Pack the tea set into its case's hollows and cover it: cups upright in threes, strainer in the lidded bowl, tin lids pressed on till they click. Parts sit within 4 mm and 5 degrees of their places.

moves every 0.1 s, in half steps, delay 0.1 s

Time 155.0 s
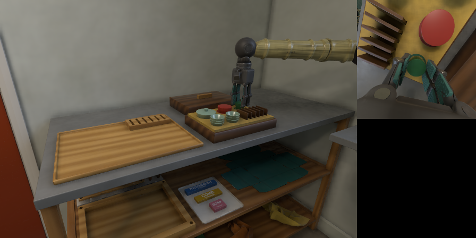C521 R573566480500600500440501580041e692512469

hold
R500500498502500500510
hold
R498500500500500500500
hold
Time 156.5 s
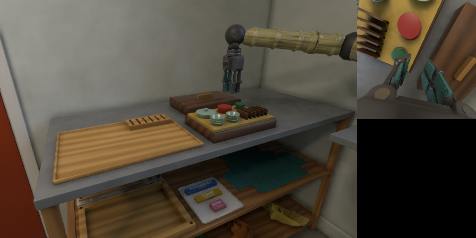C521 R562553494501600499445501584037e682507474

R429508586502510500500
R429512586502510500500
R431516584502510502500
R441518574504508502500
R452518558504506500500
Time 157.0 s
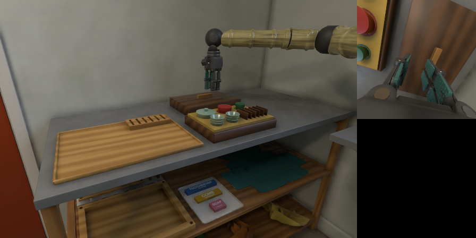C521 R544556517500600499453501588037e660500480

R468514538502504500500
R480510520
R492506506
hold
R500500496502502500500
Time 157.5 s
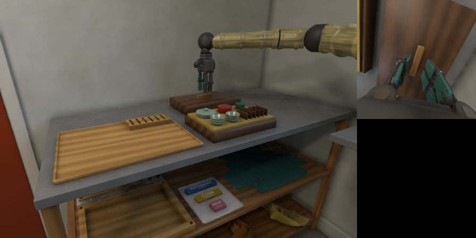C521 R538560525501600499455501589037e649498482

hold
R498498496
hold
hold
hold
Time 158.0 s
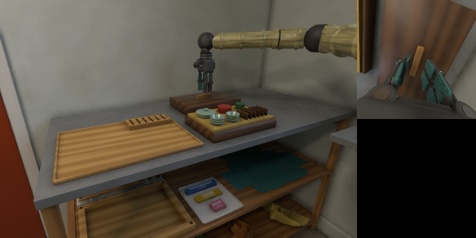C521 R538559525501600500456500590037e649498482

R500510498
R500522496
R500528498e504516500
R500528500
R500526500
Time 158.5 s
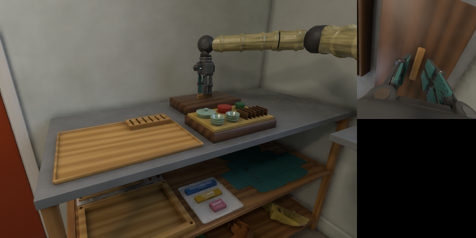C521 R537564524501600500456500590037e649499482

R500520500
R502514500
R502508500
R500504500
hold
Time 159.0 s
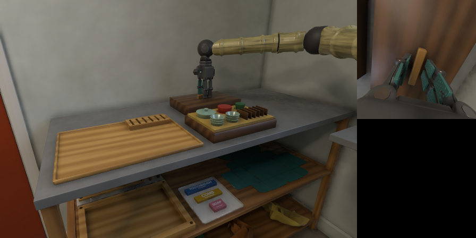C521 R538568524501600500456500590037e649501482

hold
R500498498500498500471
hold
hold
hold
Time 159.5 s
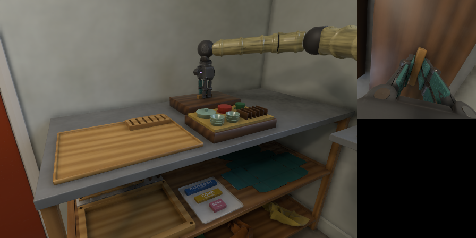C521 R538568524501600500455501589018e649501482

R498496496
R500482496
R500466494
R502440484
R506418468
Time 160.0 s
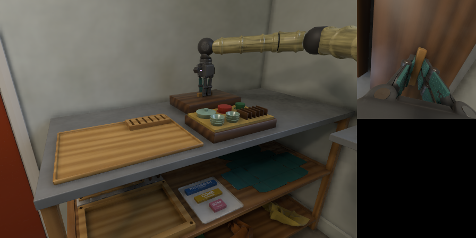C521 R538564524501600500455501589018e650500482

R512414442
R517424418
R519438404500500500500
R521450398500500500500
R523460394
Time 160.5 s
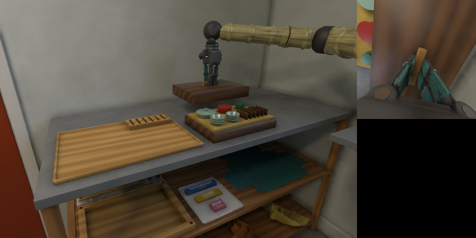C521 R543547508500600500456500590018e657498481

R525466394
R525474394
R527484396
R529492396
R529502400
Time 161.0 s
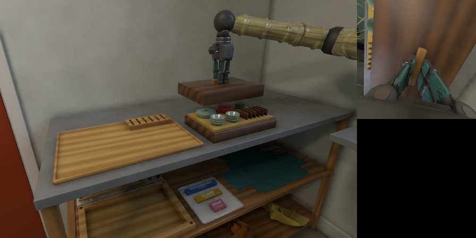C521 R550540480500600501456499590018e666500479

R529518406
R527532416
R520546444
R514552472
R510546494
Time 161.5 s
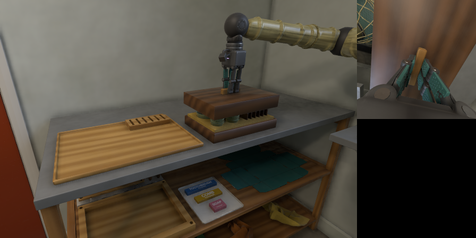C521 R556547458500600501455499589018e673503477

R504528500
R500506496
hold
hold
hold
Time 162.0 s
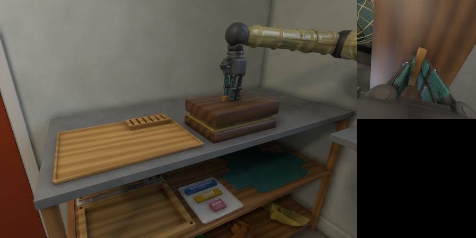C521 R557553459500600500456500590018e674504476

hold
hold
hold
R502500502
hold
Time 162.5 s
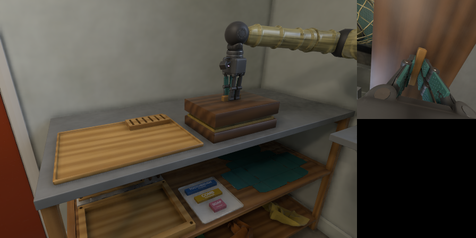C521 R556553458500600500455500590018e674504476

hold
R500496500
R500496498
R500496498
hold
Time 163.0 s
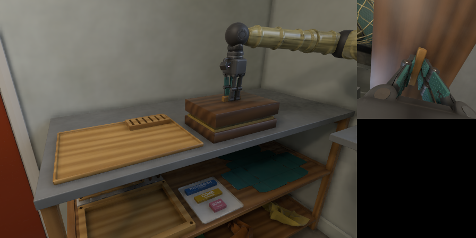C521 R557554459500600500456500590018e675505476

hold
hold
hold
hold
hold
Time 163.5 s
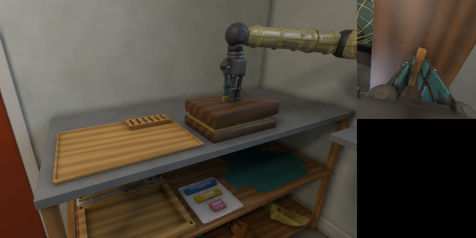C521 R557554459500600500456500590018e675505476

hold
hold
hold
R500494498
R498492494
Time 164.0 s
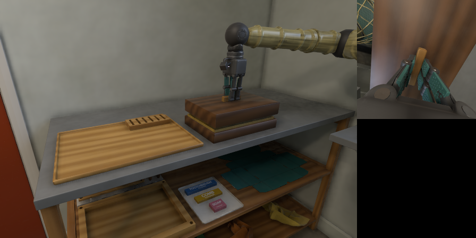C521 R557553459500600500455500590018e675505476

hold
hold
hold
hold
R500506498
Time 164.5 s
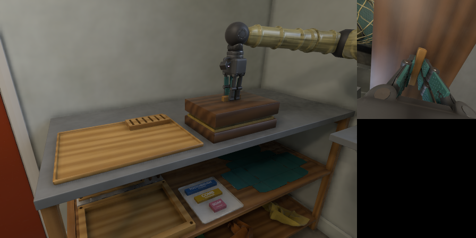C521 R557553458500600500455500590018e675504476

R498514496500502500500
R498518496
R500514498
R500510498
R500504498
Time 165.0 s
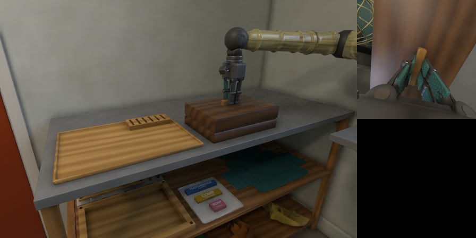C521 R557558458500600500456500590018e675505476

R500500498
R500502498500500500518
hold
hold
hold
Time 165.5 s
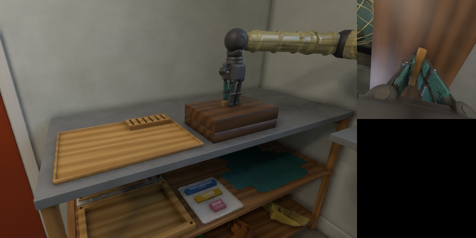C521 R557558458500600500456500590018e675505476

hold
hold
hold
hold
R500496498
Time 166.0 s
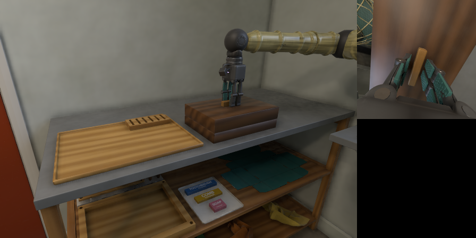C521 R557559458500600500456500590036e675505476

R500482498
R500464500500500500540
R500436500500500500540
R500414498500500500540
R498410498500500500523
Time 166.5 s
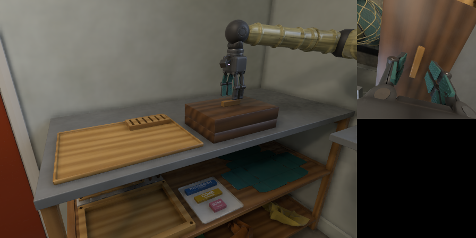C521 R557549458500600500456500590069e675504476

R498426498
R500448498
R500468500
R500486500
hold
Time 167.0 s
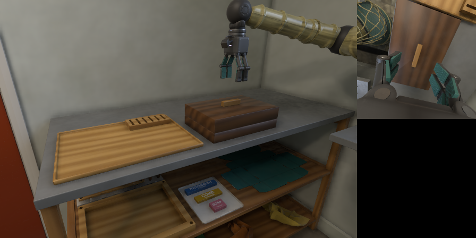C521 R557534458500600500456500590080e672501477

hold
R500498498
hold
hold
hold
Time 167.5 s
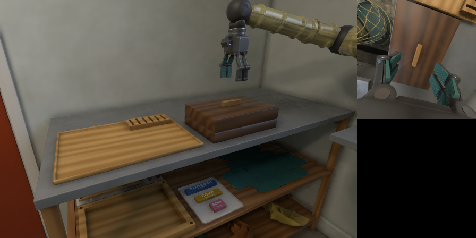C521 R557534458500600500456500590080e672501477

hold
hold
hold
hold
hold
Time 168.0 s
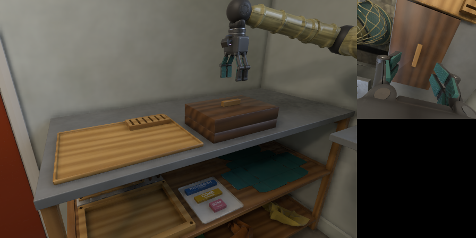C521 R557534458500600500456500590080e672501477

hold
hold
hold
hold
hold
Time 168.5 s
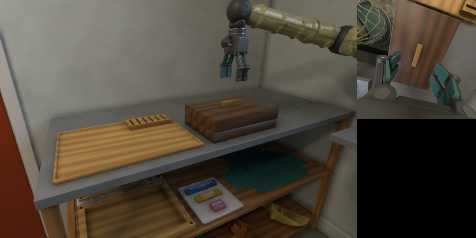C521 R557534458500600500456500590080e672501477

done
